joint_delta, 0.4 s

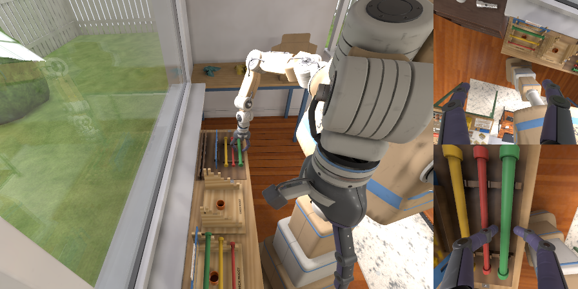R joints 60 78 -124 100 -23 -17 -58, 190 -511 910, 8 -3 -100, -95 31 -8, 27, tips 0 -22 146, 0 22 147. L joints 155 4 -147 73 -80 73 -140, 389 240 1462, 0 0 -100, 0 -100 0, 126, tips 0 75 146, 0 -74 147. Torso joints 734. Base. Camera 562 361 1800, -19 -72 -67, -95 30 -4

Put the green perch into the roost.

R499499500499502499501491t500505500i500495500 L500500501501500500500500 B500500500
